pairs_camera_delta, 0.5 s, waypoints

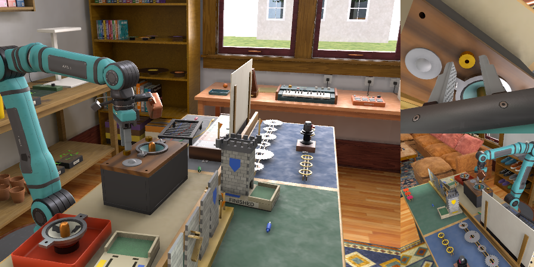R -240 35 1230, 0 95 32, -43 -29 85, 35. Base. Camera 604, 0 -95 -32

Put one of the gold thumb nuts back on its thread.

position x=+0 y=+20 z=+6 rotation rx=+0.0 ry=+0.0 rz=+0.0 | base forward=+0 left=+0 turn_left=+0.0
